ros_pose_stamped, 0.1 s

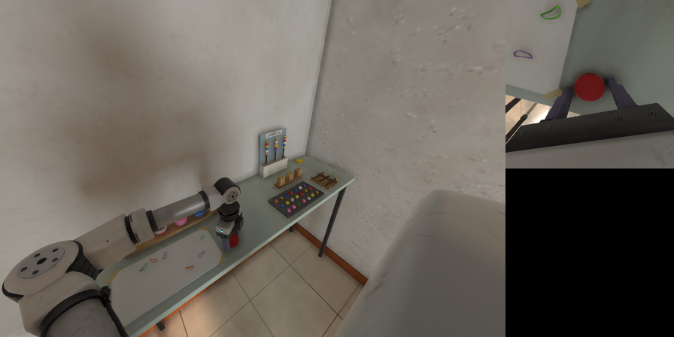R 606 -247 12, 0 0 -100, 54 -84 0, 66. Base. Camera 241 -56 552, 67 -54 -51, -62 -78 0
pose: {position: {x: 0.6056, y: -0.2470, z: 0.0119}, orientation: {x: -0.960, y: -0.279, z: 0.001, w: 0.000}}
gripper: {position: 0.0661}
base: {forward: 0.0000, left: 0.0000, turn_left: 0.000}

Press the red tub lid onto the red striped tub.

pose: {position: {x: 0.6057, y: -0.2470, z: 0.0109}, orientation: {x: -0.960, y: -0.279, z: 0.001, w: 0.000}}
gripper: {position: 0.0441}
base: {forward: -0.0001, left: 0.0001, turn_left: 0.000}
